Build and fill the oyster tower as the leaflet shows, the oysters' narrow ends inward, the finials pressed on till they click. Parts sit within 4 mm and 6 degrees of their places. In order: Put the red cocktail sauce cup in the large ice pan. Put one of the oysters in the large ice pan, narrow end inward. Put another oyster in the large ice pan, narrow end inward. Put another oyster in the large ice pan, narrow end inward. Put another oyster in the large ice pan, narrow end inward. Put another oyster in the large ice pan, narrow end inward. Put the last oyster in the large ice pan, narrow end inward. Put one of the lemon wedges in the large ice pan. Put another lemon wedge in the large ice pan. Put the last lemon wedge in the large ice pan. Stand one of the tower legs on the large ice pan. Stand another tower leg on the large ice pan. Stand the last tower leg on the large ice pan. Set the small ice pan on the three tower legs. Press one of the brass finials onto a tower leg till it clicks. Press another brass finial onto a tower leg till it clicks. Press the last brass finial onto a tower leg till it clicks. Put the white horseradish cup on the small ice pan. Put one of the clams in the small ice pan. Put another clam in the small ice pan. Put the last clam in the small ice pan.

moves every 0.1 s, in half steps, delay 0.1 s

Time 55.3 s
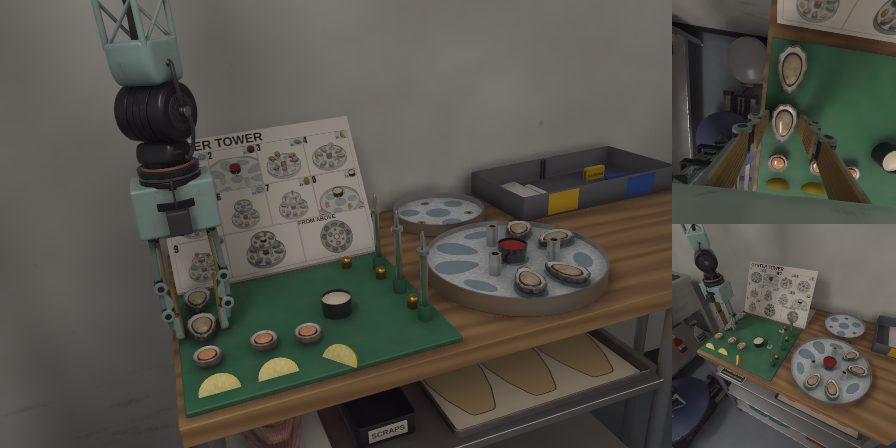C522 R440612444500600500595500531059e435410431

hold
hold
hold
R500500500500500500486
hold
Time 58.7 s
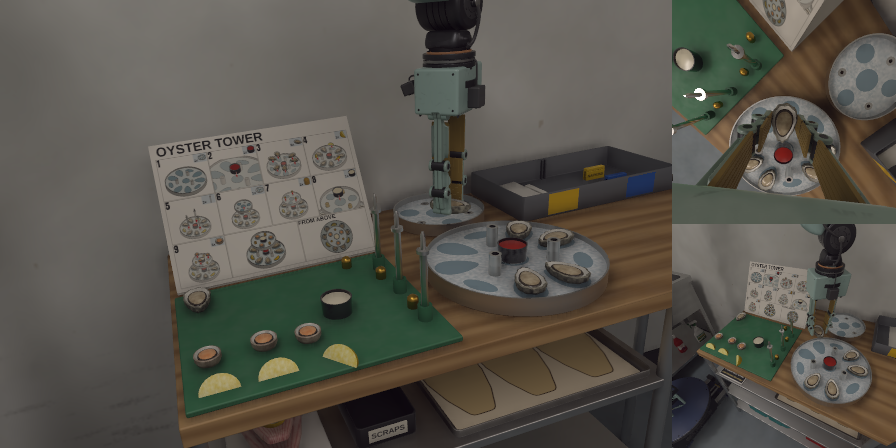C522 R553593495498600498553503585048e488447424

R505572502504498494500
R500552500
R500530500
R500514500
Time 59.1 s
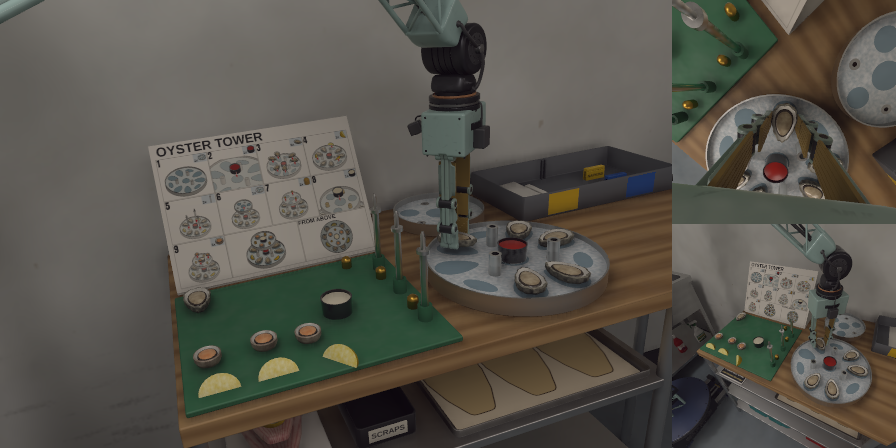C522 R555607495500600499552501585048e490452426

R500506500
hold
hold
hold
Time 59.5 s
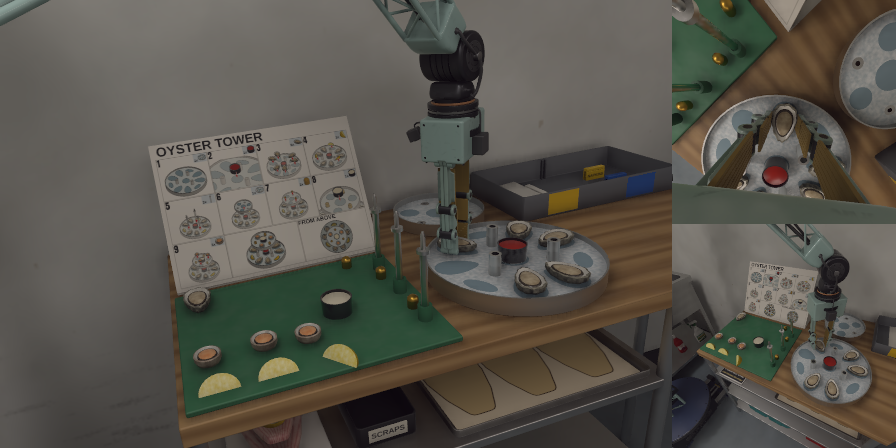C522 R555608495501600499552500585048e490453426

R500500500500500500511
hold
hold
hold
hold
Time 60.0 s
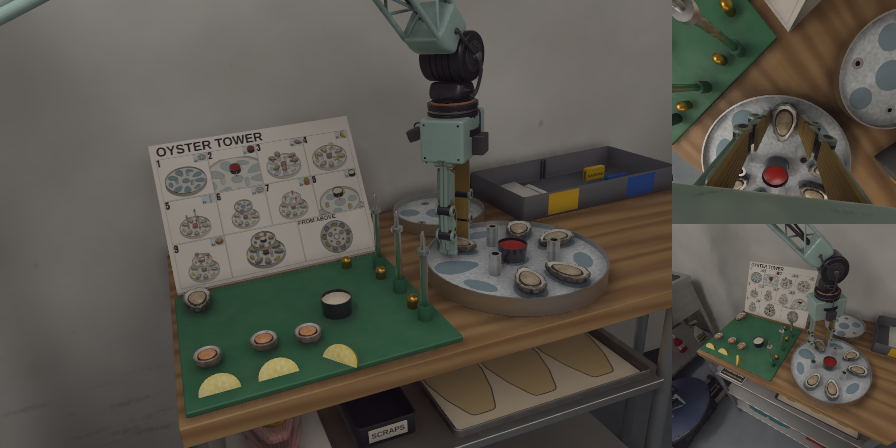C522 R554608495501600499552500585059e490453426

hold
R500492500
R500478500
R497450499
R493418498500502500500
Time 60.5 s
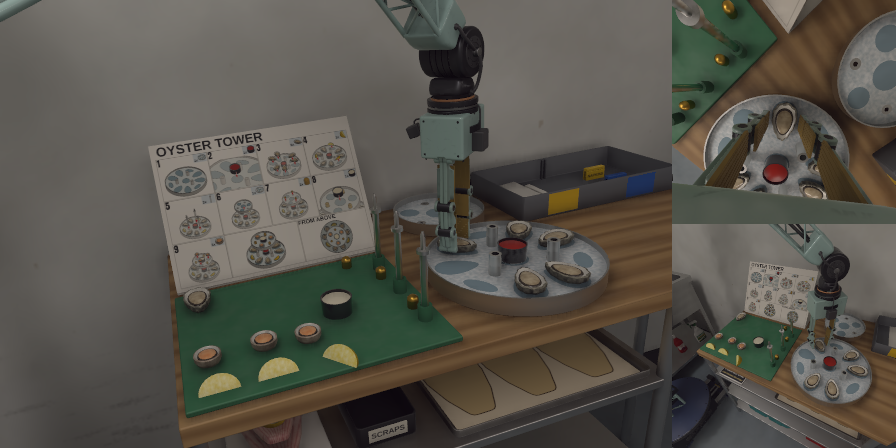C522 R554606495501600500552500585059e490452426

R479390495500504500500
R461376491499506503500
R436382486499510503500
R413398482499514503500
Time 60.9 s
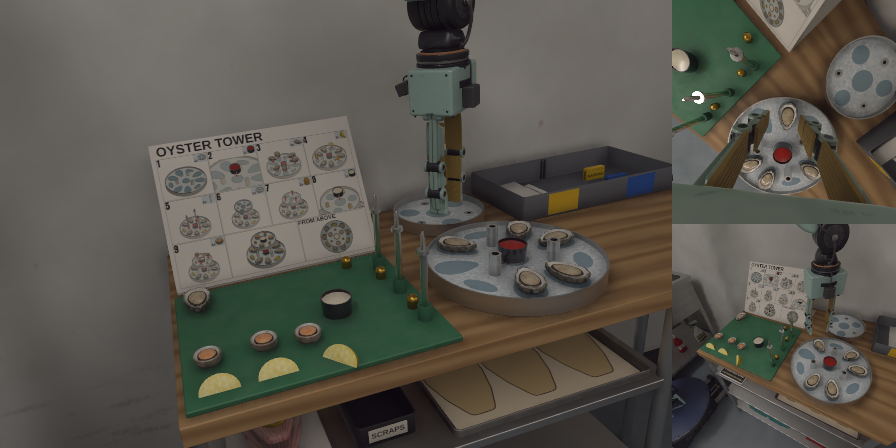C522 R549583494501600501555499584059e484436421

R390422477497518503500
R376446473497520503500
R367470472497522503500
R362486470497522503500
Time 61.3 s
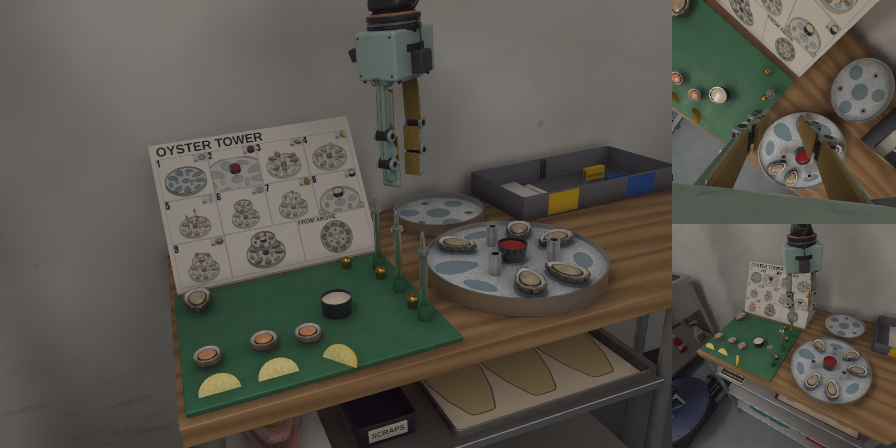C522 R527569489502600501565498576059e469414415

R360502471495522504500
R362516470496522506500
R363526472498522505500
R365534471498522505500
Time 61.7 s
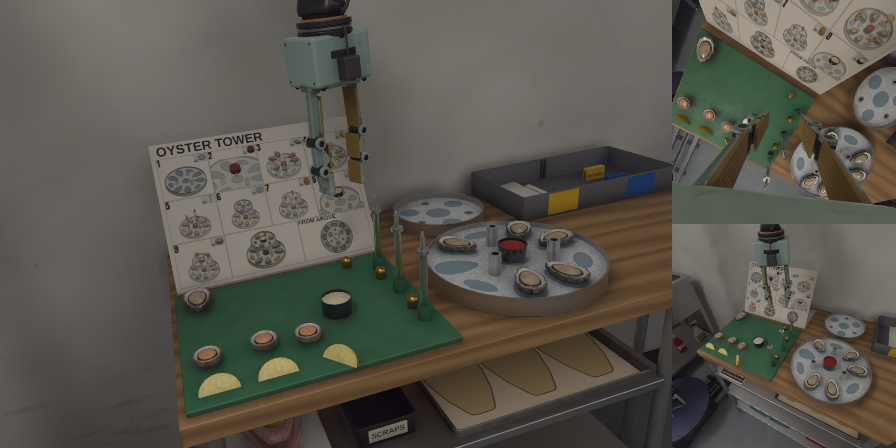C522 R499569482502600501576498564059e453402412

R365538471498522505500
R367544470498520505500
R369550472498520505500
R369554472498520505500
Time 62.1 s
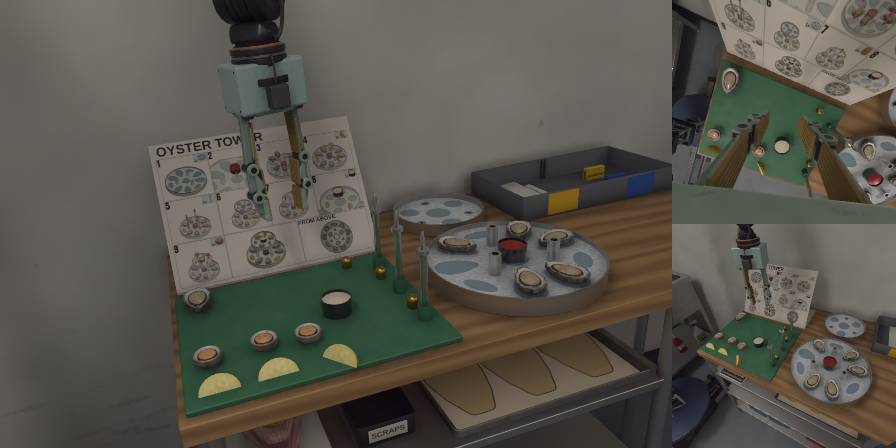C522 R472577476502600500585498552059e441397414

R372560473498522505500
R374562472499520504500
R385562475499518504500
R401560478499516504500
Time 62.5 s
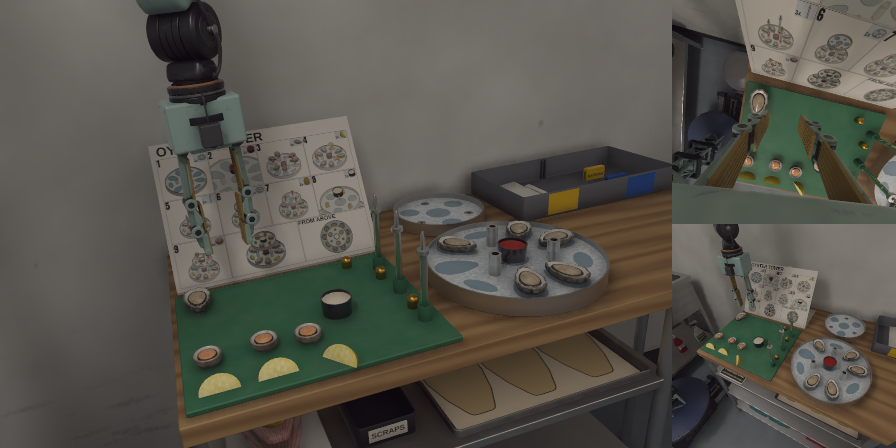C522 R446589470502600500592498539059e429398421

R424554482499512504500
R449546488499508504500
R475532494
R490522497
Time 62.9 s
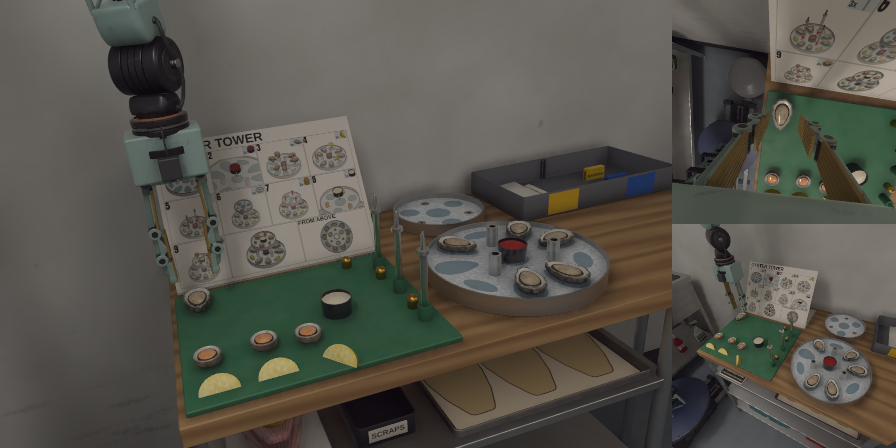C522 R432599467501600500595499532059e421403428

R498510501499500503500
hold
hold
R499502498
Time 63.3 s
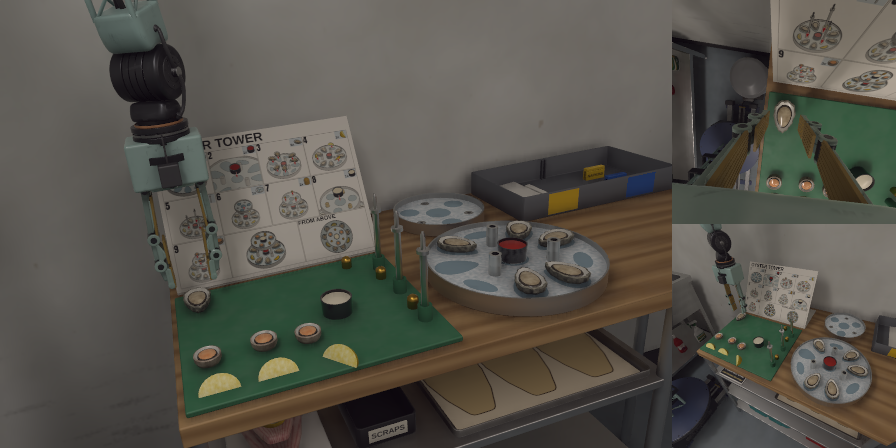C522 R432601467500600499595500532059e421405430

hold
R500506500
R500516500
R500532500
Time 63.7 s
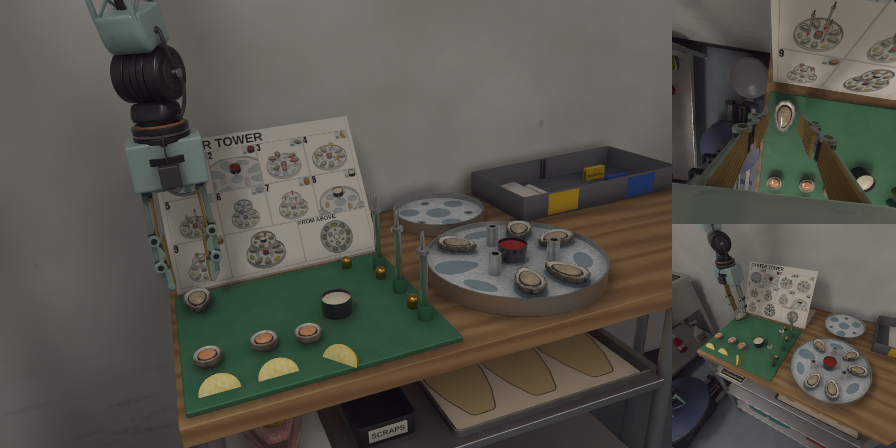C522 R432602467500600499595500532059e421405431

R500546500
R501546502
R500534500
R500520500
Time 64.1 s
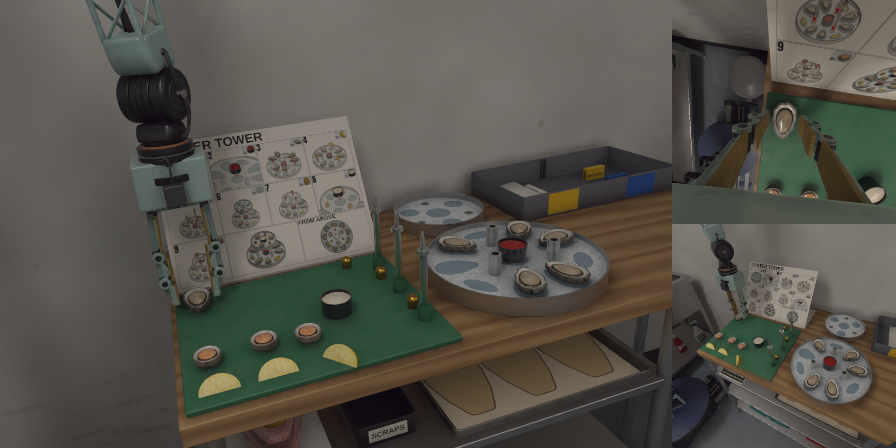C522 R432611467500600499595501532059e423412436

R500510500
hold
hold
hold
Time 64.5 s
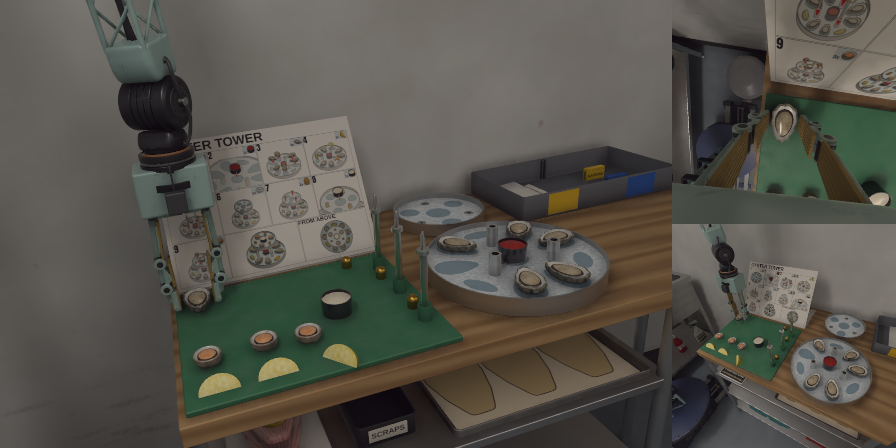C522 R432612467500600499595500532059e424414438

R500500500500502500486
hold
R500500500500500500500
hold
R500492500
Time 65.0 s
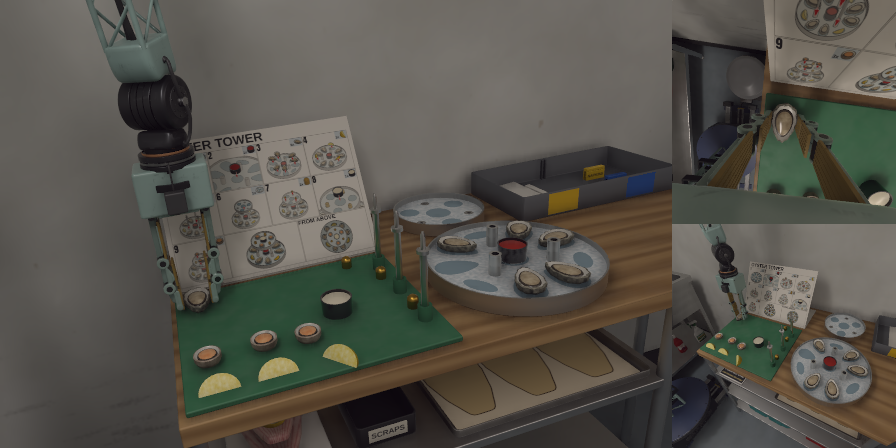C522 R432612467500600499595500531048e424414438

R500478500
R508454499500498500500
R523426500500492500500
R550408504500484500500
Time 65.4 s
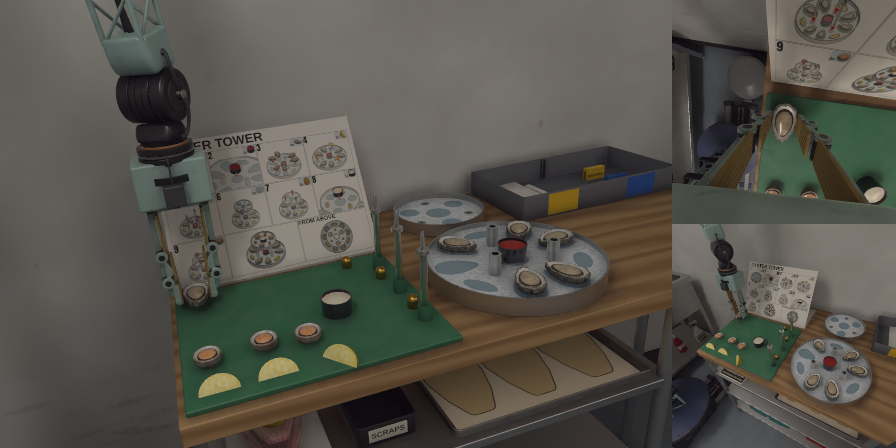C522 R432608467500600500595500532048e423410435

R576402505498474501500
R598410506498468501500
R609418508498464501500
R615428508499462498500
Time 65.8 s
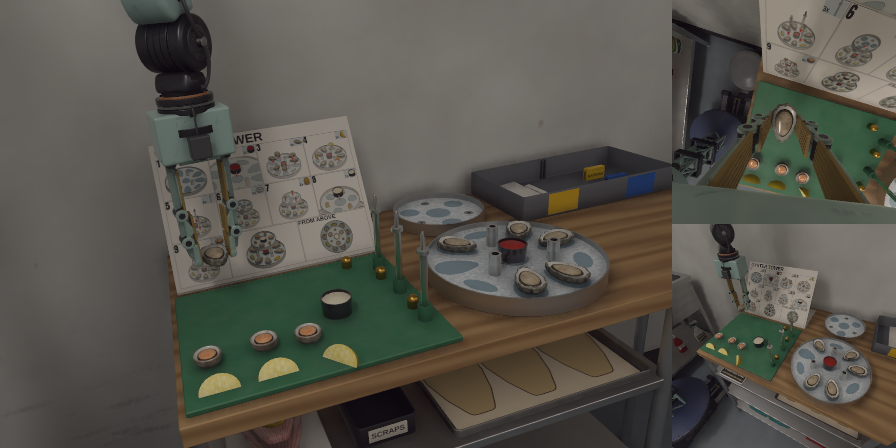C522 R446589468499600500588501547048e429398420

R620434511499462496500
R623440508499460496500
R628446508501458496500
R630454509501458497500
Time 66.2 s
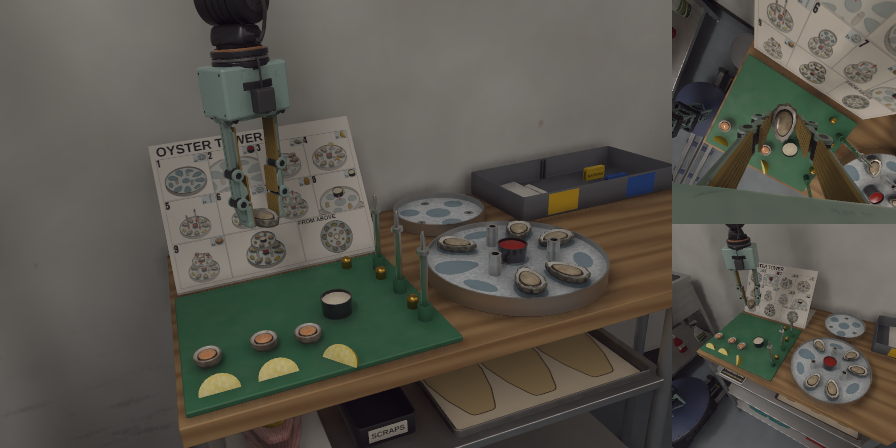C522 R470575470499600499572501570048e439393411

R630462509501458496500
R633470511501456496500
R632478509501456496500
R635492510501456496500
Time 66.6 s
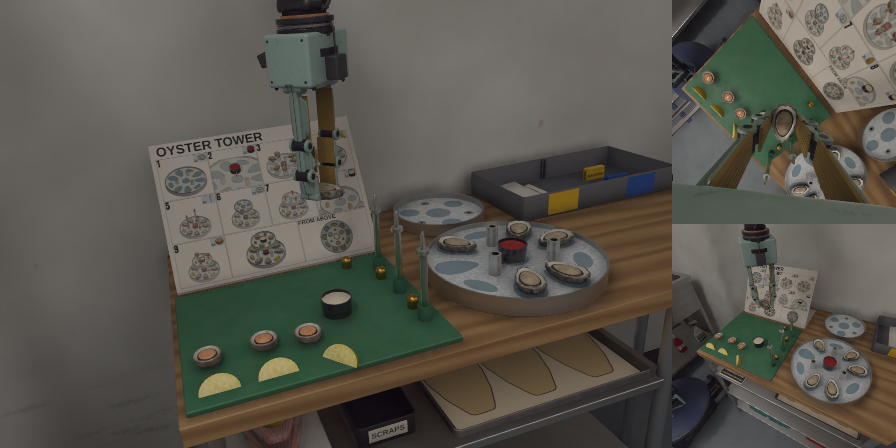C522 R496566472499600499547501588048e452395406

R635504510501456496500
R633522511502456495500
R630540509502456495500
R620564509502460495500
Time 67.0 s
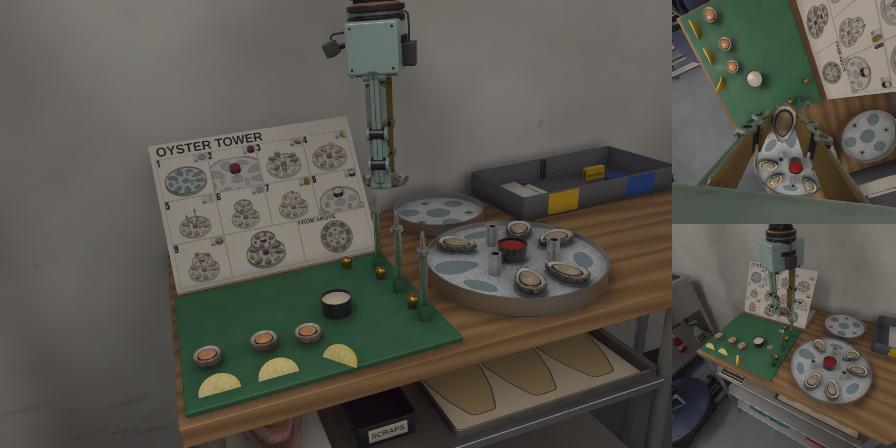C522 R523566474498600499517502599048e466405406

R604586508502466495500
R583606507502474495500
R561622506502480495500
R539622503502488495500
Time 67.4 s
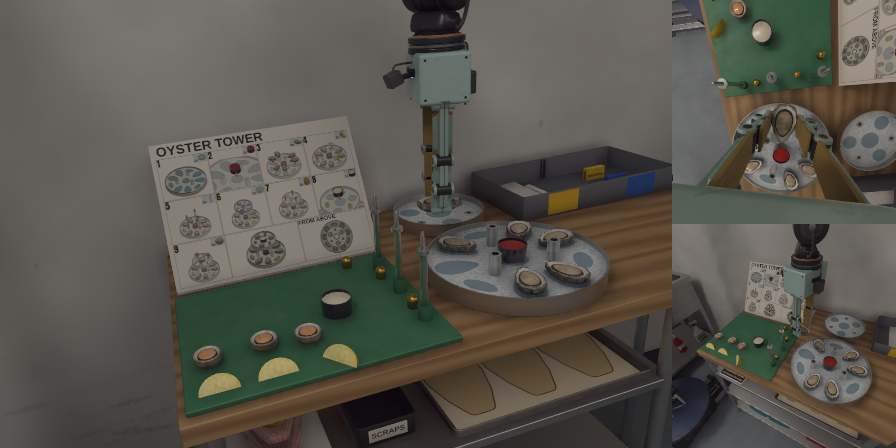C522 R545581476498600499492501600048e482423411

R520608502502494495500
R507582502
R501560502
R498538501
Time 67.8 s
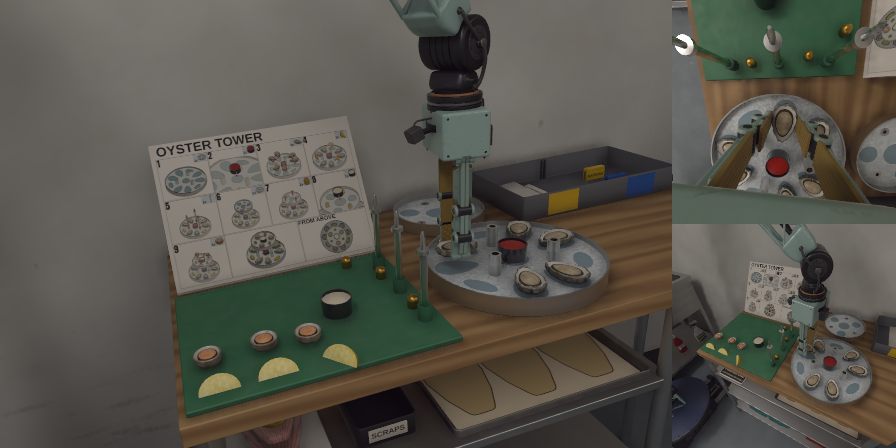C522 R551603476499600499485501599048e490438416

R497520499
R500508500
hold
hold
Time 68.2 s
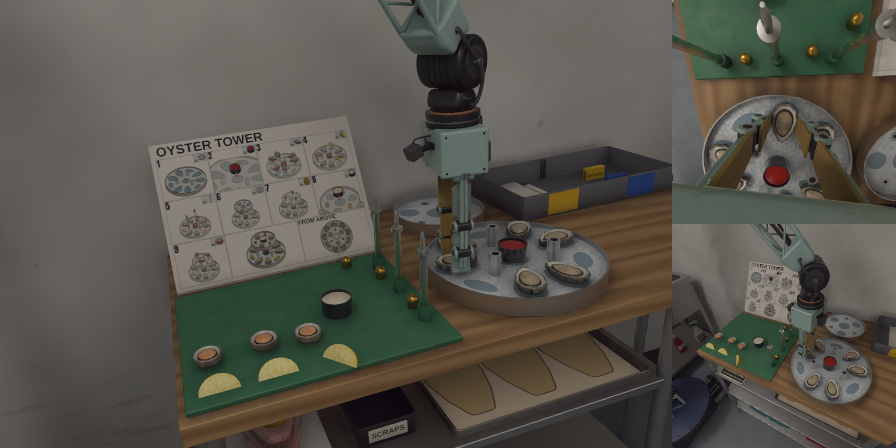C522 R551608476501600500486501599048e491441417

hold
R498500501500498500511
hold
hold
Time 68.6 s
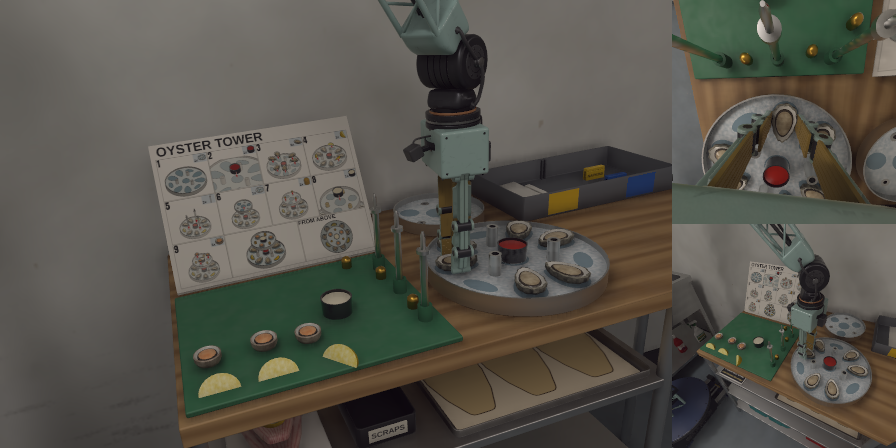C522 R551608476501600500485500599051e491441417

hold
R500494500
R500480500
R499454496500504500500
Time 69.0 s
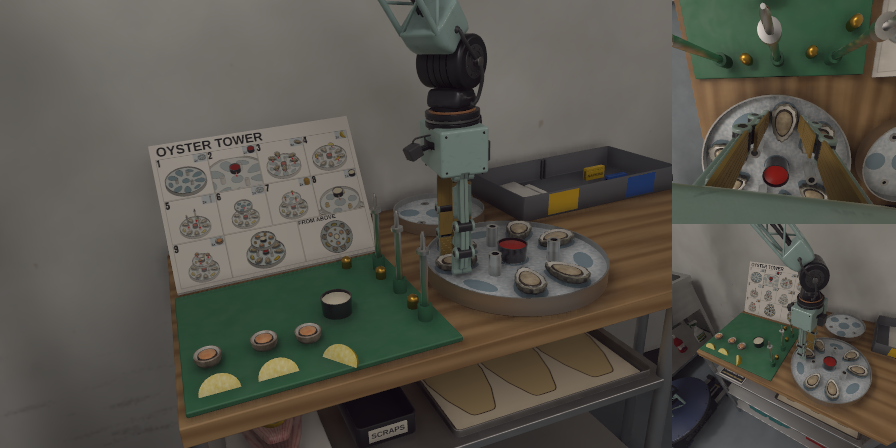C522 R551607476501600500485501599059e491439417

R493424492500508500500
R486400484500520500500
R473388471500534500500
R461394456499548503500
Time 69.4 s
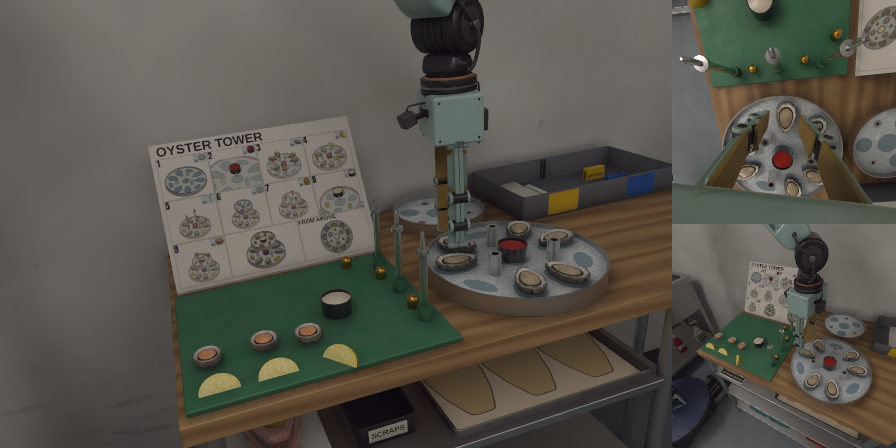C522 R548588473502600500499500600059e484425411

R452410447499558503500
R446430443499566503500
R442446438497570503500
R441458436497572503500
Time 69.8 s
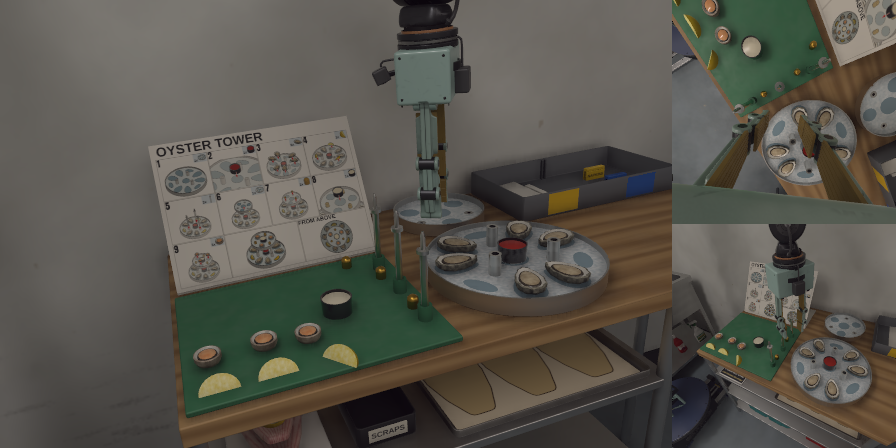C522 R539574463502600501536498593059e477410403

R441470436498572505500
R440480436498572505500
R441490434498574505500
R441500434497574503500
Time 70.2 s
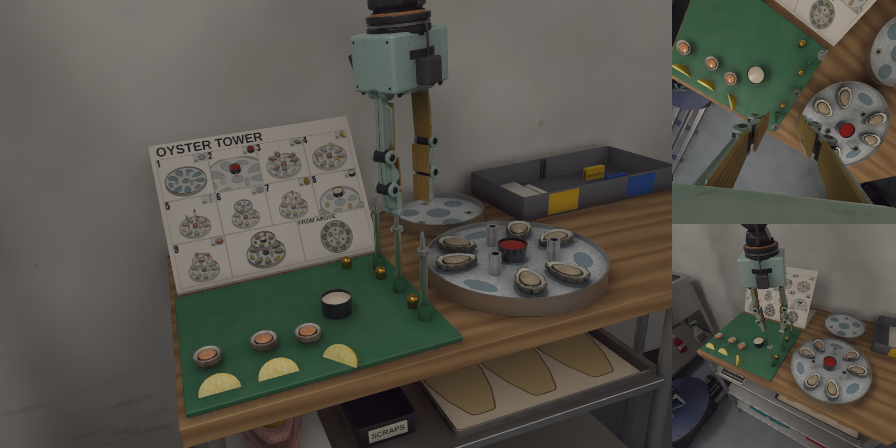C522 R525568448501600501582498557059e468395392

R441508434497574503500
R440516436497574503500
R441526436498572505500
R441536436497572503500
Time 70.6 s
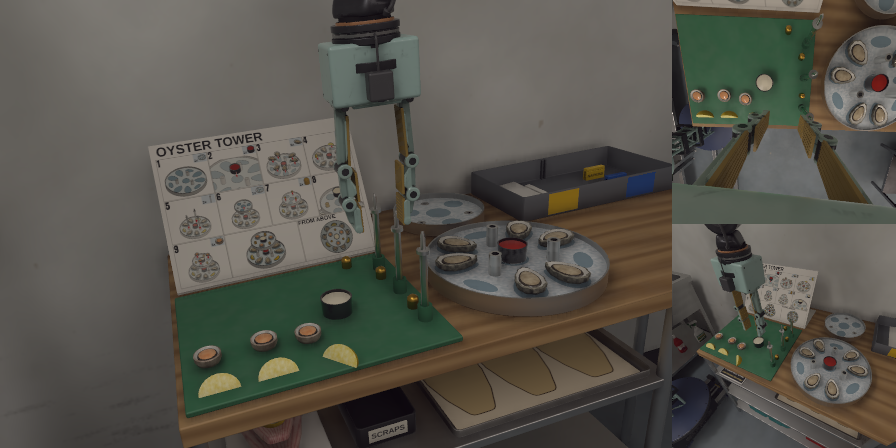C522 R515570436501600501599499514059e464390388

R444548437497570503500
R445562441499566503500
R450580443499562503500
R459590455499550503500
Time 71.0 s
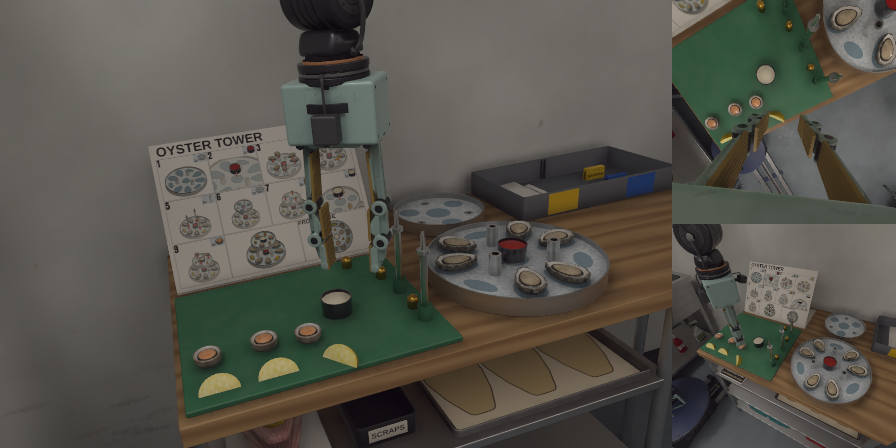C522 R503581423501600500594500466059e464390387

R471590472499534503500
R484576484498518501500
R493558492498508501500
R497536497
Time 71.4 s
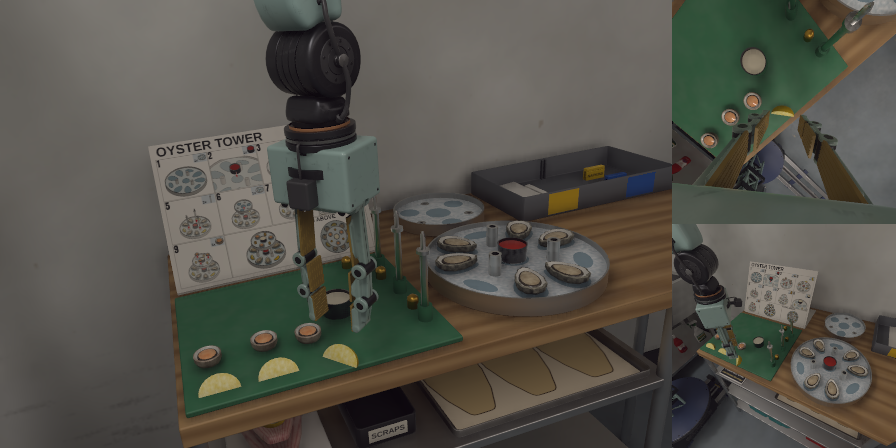C522 R498598418500600500584500446059e472400394

R500520500
R500508500
hold
hold
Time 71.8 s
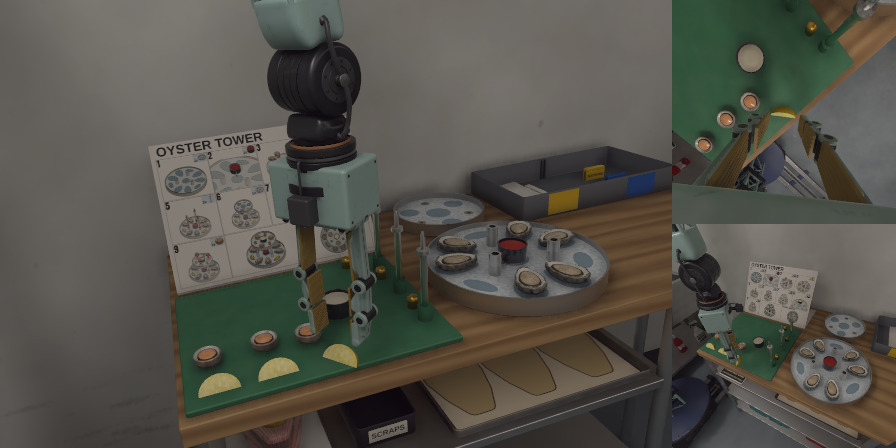C522 R498602418500600500584500445059e475404396

hold
R499510503500500500509
R499524503
R499540504
R501548502500498500500
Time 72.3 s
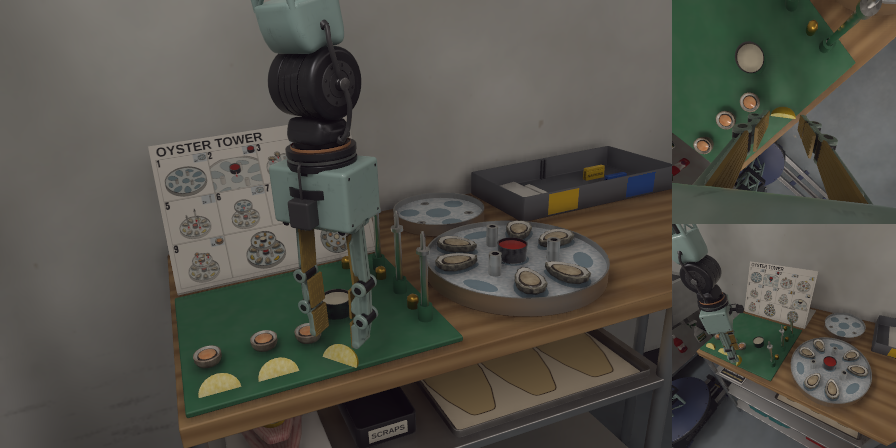C522 R498604418500600500584500445059e476406398

R498542501
R500528500
R500514500
hold
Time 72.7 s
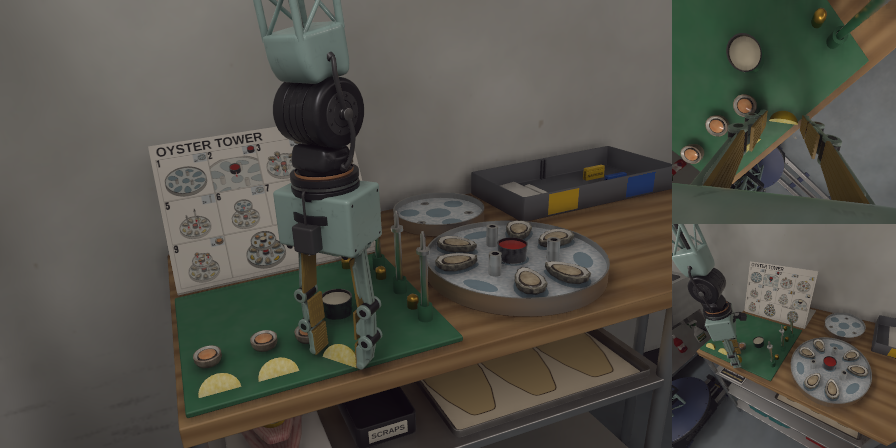C522 R498613418499600499584500446068e480412402

hold
hold
hold
R500502500500500500484
hold
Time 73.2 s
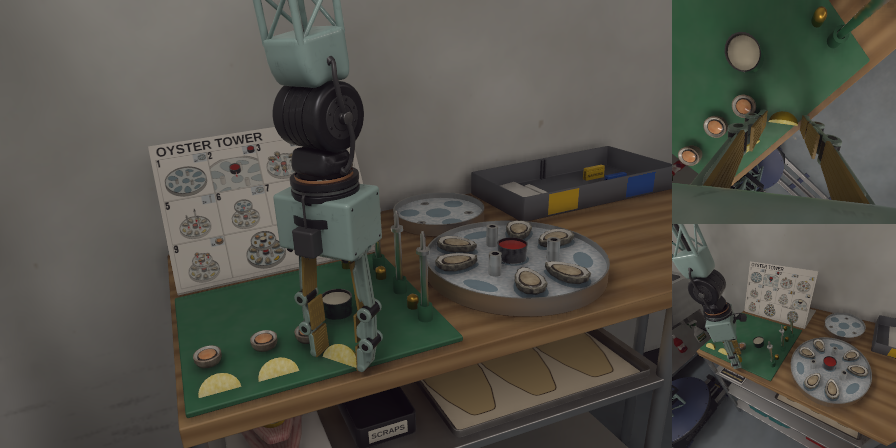C522 R498613418500600500584500446068e481413402

hold
hold
R500498500
R500486500
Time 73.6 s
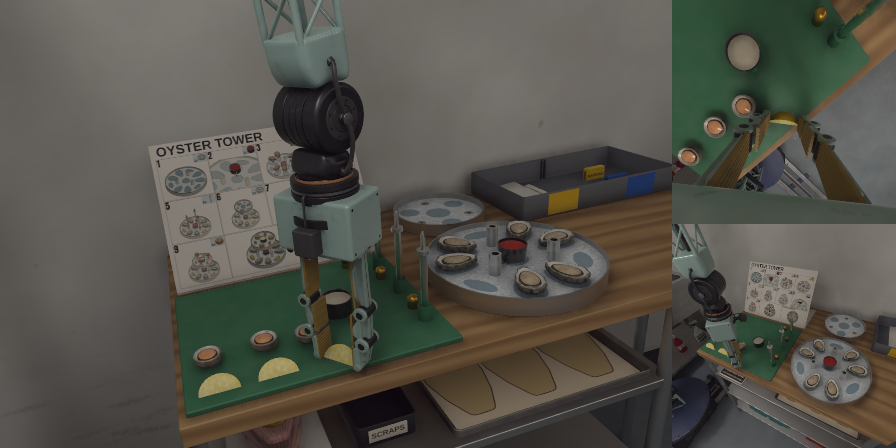C522 R498613418500600500584500446055e481413402

R500468500
R503438501500502500500
R508412506500504500500
R523392511500508500500
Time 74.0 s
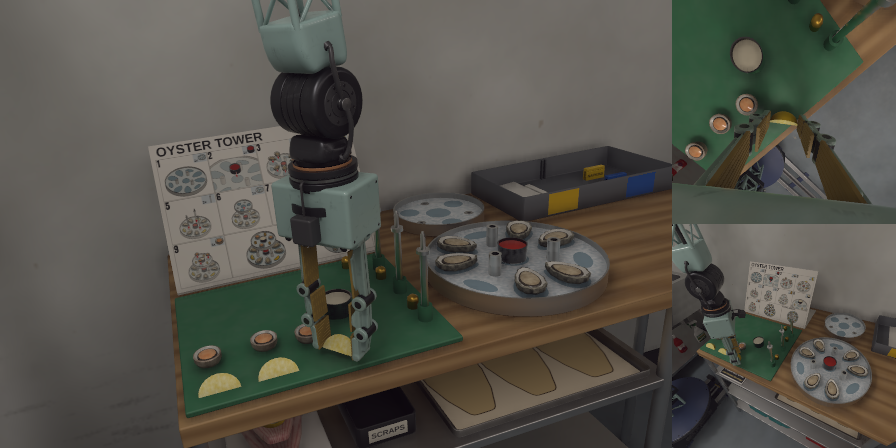C522 R498607418500600500584500446055e478408399

R539384520501512502500
R559388528499516503500
R575398537498522501500
R590414545498528501500
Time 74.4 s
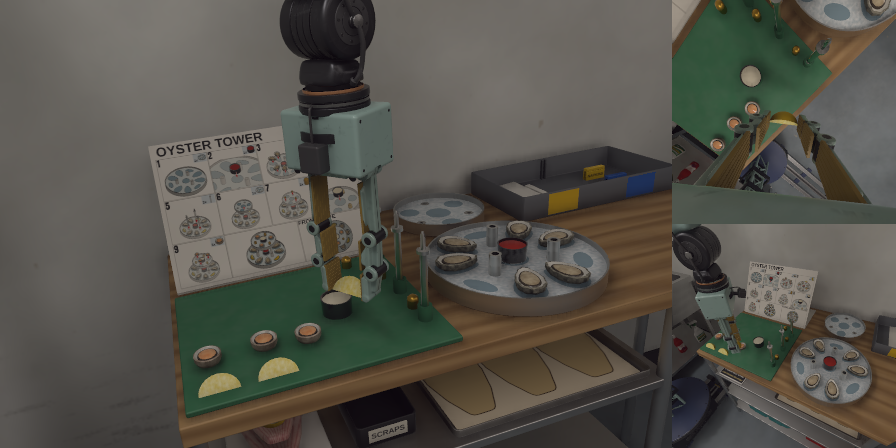C522 R505584422500600500579500439055e468393388

R600428550500532500500
R610444553500534500500
R615458555500534500500
R618472558501536497500
